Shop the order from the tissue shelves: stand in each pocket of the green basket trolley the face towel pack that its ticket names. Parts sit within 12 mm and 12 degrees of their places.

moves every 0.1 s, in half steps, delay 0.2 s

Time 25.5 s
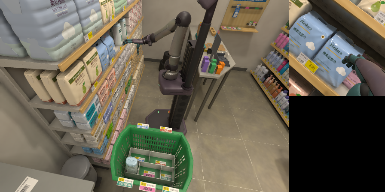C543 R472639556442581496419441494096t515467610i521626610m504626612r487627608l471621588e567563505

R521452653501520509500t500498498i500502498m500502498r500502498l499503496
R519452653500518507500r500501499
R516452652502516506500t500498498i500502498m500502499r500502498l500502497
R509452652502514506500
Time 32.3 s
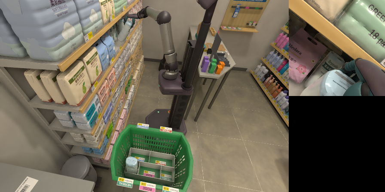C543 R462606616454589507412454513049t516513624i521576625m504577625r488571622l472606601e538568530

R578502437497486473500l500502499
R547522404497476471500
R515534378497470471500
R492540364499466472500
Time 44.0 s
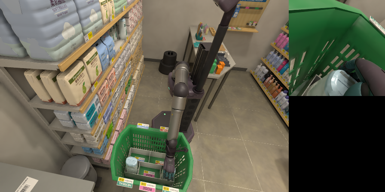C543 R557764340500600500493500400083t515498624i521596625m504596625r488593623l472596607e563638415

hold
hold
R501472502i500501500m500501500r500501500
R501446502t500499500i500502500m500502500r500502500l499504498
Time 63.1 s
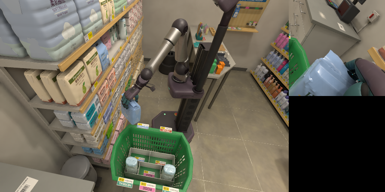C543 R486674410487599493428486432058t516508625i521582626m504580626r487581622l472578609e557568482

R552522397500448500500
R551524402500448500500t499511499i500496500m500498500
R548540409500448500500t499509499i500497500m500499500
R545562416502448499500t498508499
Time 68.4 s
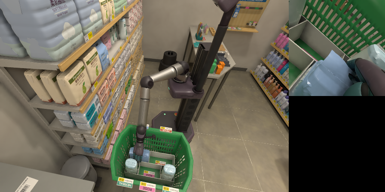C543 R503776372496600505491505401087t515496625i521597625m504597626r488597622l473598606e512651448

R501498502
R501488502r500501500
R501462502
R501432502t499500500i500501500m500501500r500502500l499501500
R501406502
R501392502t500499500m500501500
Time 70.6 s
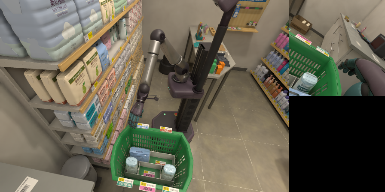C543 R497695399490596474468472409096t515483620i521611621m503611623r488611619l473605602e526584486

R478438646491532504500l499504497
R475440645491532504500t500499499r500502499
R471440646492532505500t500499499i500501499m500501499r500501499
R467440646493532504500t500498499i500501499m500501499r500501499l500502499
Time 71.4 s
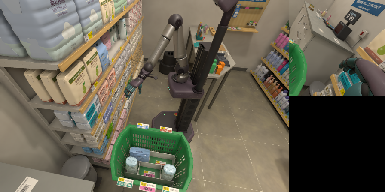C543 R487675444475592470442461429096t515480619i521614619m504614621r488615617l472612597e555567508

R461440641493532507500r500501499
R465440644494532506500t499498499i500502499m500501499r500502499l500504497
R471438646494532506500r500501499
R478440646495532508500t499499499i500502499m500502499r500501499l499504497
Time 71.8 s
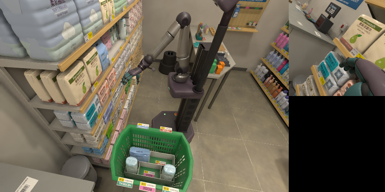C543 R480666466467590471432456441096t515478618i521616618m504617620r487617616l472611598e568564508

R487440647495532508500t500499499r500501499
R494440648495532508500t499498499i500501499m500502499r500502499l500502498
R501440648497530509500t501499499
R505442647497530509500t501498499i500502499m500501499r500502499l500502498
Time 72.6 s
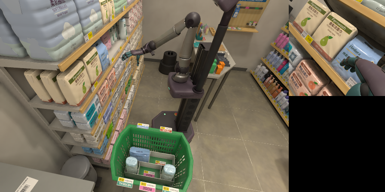C543 R476647513451585481421447469096t515474615i522620616m504619617r487620613l472615594e581563501

R504440648498532508500
R501440648499532510500t500497499i500502499m500501499r500502499l499503497
R498440647499532510500r500501499
R495438646499532510500t500497498i499502499m500502498r500501498l499503497
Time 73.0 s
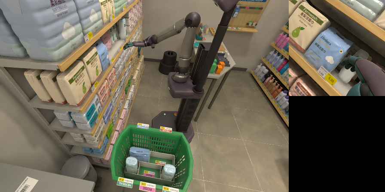C543 R476636539443582490420442486096t515474614i522621614m504621616r487622612l472616593e581563502

R493438646499534510500
R486440643500532512500t500499499i500501499m500502499r500502499l499503497
R472442636500532512500
R450448624502528513500
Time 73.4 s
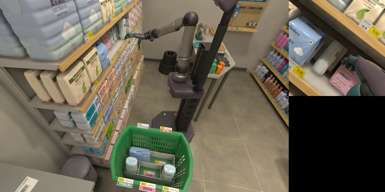C543 R474627563438578500422438500096t516470613i521623613m504623614r487624610l471618591e578563506

R421456602503522515500e458514568
R396466575503514515500l500501499
R378478551502508513500
R368486532502506511500
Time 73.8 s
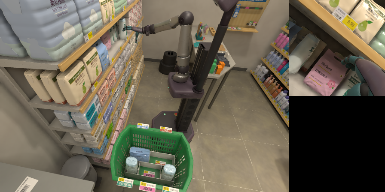C543 R466620579434574508426433509096t516470612i521623613m504624614r487625610l471619590e573564513

R363494520
R361498514501504504500
R363498513501504502500
R365498512501504502500
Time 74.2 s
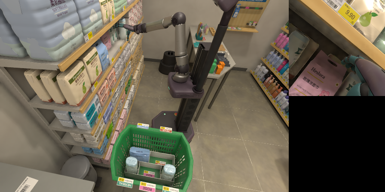C543 R445617586431571510430430511096t516470612i521623613m504624614r487625610l471620589e564568524

R367498513501504502500
R375498510501504502500
R394498510501504502500
R420498505
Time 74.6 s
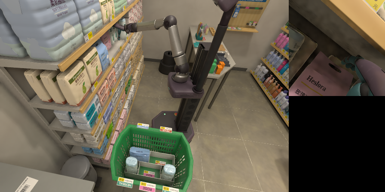C543 R424618588431571512430430512096t516470612i521623613m504624614r487625610l471620589e551575532

R451498501
hold
hold
hold
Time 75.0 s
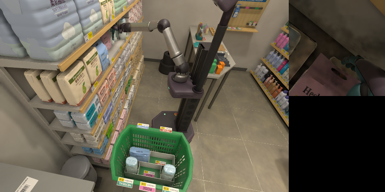C543 R412618590431571513430429513096t516470612i521623613m504624614r487625610l471620589e540582536

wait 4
R503498498
hold
hold
R482496498498496494500t499501500m500499500r500497502l501498502
R461498499497492485500t500505503i500498502m500498501r500493504l501495505
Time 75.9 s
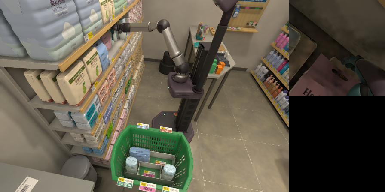C543 R411618590430571513431429513096t516470612i521623613m504624614r487625610l471620589e539583536

R452508500496492476500t500504503i500495504m500495504
R459522503496494472500t500505504i500495504r500495504l500495504
R474534500496498469500t500504503i500494504m500495504r500496503l500496503
R487540499496500469500i500494504m500495504r500496503l500495504
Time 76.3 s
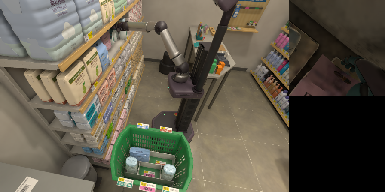C543 R406618590434575510426434512096t515473615i521621615m504622615r487619614l472616593e533587535

R496542498496502472500t500507504i500494504m500495504r500495503l500495504
R504534495496500476500t500507504i500500499m500489506r500495503l500495504
R516520492497500481500t500510504i500502498m500494503r500495503l500495503
R528510489497500485500t500507503m500494503r500490503l500496503e511482491
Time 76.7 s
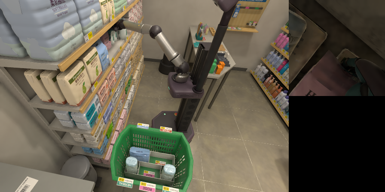C543 R404625590448585508416447512096t515479619i521614620m504615621r487614618l472610598e525593533

R542502487m500495501r500495502l500496503
R548496485i500501500m500495501r500497501
R542496491t500503501m500495500r500497500l500497502
R527504497t500503501l500497501
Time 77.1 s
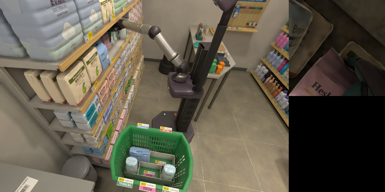C543 R407628589456590506411456513096t515488623i521616618m504606625r487605621l472605602e525592531

Rt500503501
Rt500508501m500493500r500494500l501494503
Rt500513500m500488500r500487500l500497502
Rt500511500m500488500r500487500
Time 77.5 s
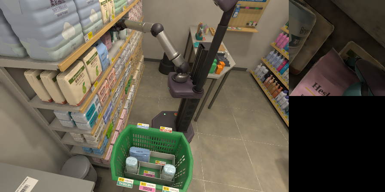C543 R412628588456590506411456513096t515491624i521617618m504602625r487602621l472601604e528588530

Rt500509499m499488500r500488500l500497502
Rt500501500i500496502m500499500r500507500l500499500
Rt500509500i500491504m500498500r500508500l500498501
Rt500519500i500487506m500495500r500506500
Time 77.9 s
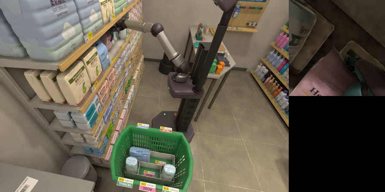C543 R412628588456590506411456513084t515504624i521617618m504589625r487588621l472598606e528588530

Rt501524498i499487505m500492499
Rt501520497i499490503m500492499r500498500l500499500
R504496499t501521496i500491503m500487499r500495500l500496502
R506494498t500520496i500490504m500486499r500491500l500492502
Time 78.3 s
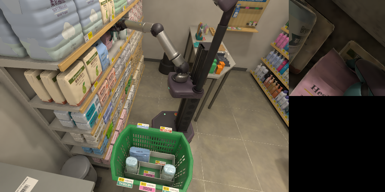C543 R412629588456590506411456513065t516515625i521603624m504588625r487595622l472596607e528588530

R506494498500500500500t500519496i500490503m500485499r500492500
Rt500519496l500495501
Rr500497500
Ri500497500l500498500
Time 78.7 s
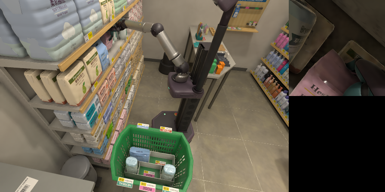C543 R412628589457590506411456513053t516519624i520593628m503580625r487587622l472588609e529588530

Rt501518497i500499500r500498500
Rt500516497i500500499
Rt500515497i500501499m501494499
hold
hold
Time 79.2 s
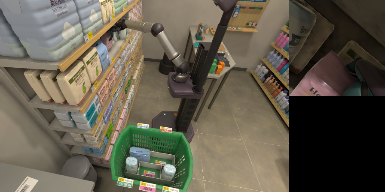C543 R412628588457590506411456513052t516518624i520590628m503578625r487585622l472586609e529588530

R517482496
R534470494t501518497
R558466491i500500499
R578470487
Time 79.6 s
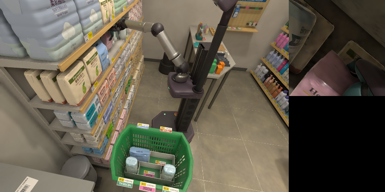C543 R413627588457590506411456513052t516517624i520590628m504578625r487585622l472586609e529588530

R593478485t500519496i500499500m500493499
R599484483
R602490484
R601486482e577454476
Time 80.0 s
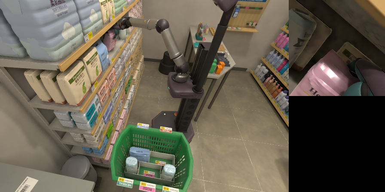C543 R424623587456590506411456513052t516517625i520590628m504578626r487585622l472586609e537580526

R593470485t501518496i500500499m501494498
R587448486t501517496
R582432487t500516497i500501499
R587426486501500497500
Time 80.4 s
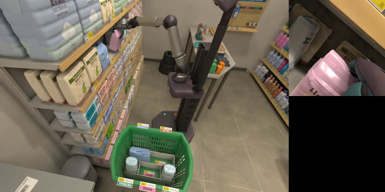C543 R440621585456590506411456514052t516517624i520590628m504578626r487585622l472586609e549572522

R600438485500500493500t501518497m500494499
R612454482498500489500i500500499
R623476477498498487500t501519496
R625490464498496487500i500499499
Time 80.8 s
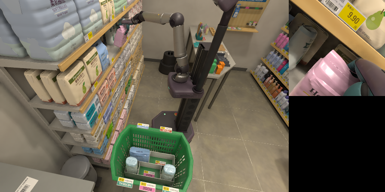C543 R453610582458590506411457513053t516517625i520590628m504578626r487585622l472586609e559567516

R601508432499486491500
R571526396499476496500i500500499
R541540368501468497500
R521548353500464500500t500517497
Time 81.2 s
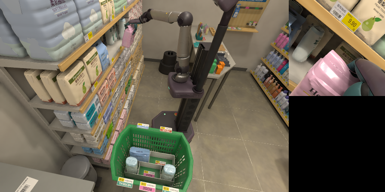C543 R471610576463593504408463510052t516517624i520590628m504578626r487585622l472586609e571564508

R511552349500462500500i500501499
R509552346501462502500t500516497
R508552344501462502500
R508552344499464503500
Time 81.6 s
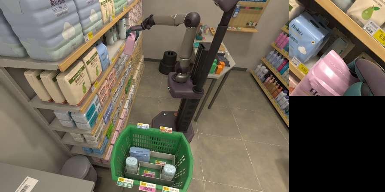C543 R475617553463593497407463492052t516517625i520590628m504578626r487585622l472586609e581563501

R511550345498466501500t500517497
R511550345498466501500
R511548345500468500500
R512548344501470502500
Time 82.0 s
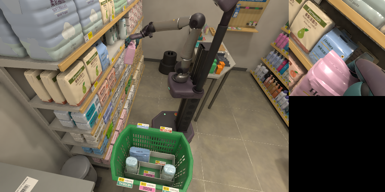C543 R476626528463593490411462475052t516517625i520590628m504578626r487585622l472586609e588563497

R512546344501472502500t501518496
R515546344500472500500
R515544344500474500500i500500499
R517544343500474500500
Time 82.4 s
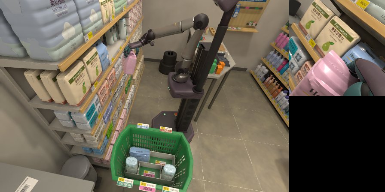C543 R477634503465592485417462460052t516517624i520590628m504578626r487585622l472586609e593563496

R520544344500476500500
R525544345500476500500t500517497i500501499
R531544346500474500500
R537544349500474500500t500516497
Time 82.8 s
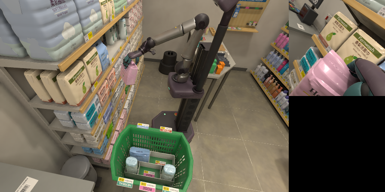C543 R479641478468593481423462449052t516517624i520590628m504578626r487585622l472586609e594563497

R546546351500474500500
R552546353502474499500t500517497
R561546355502472499500t500518497
R566546356502472499500
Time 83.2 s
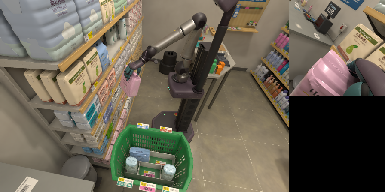C543 R485648453471593477431463438052t516517624i520590628m504578626r487585622l472586609e590563499

R571546360502472499500i500500499
R575544363502472499500
R575544363503472498500
R574544361503470498500
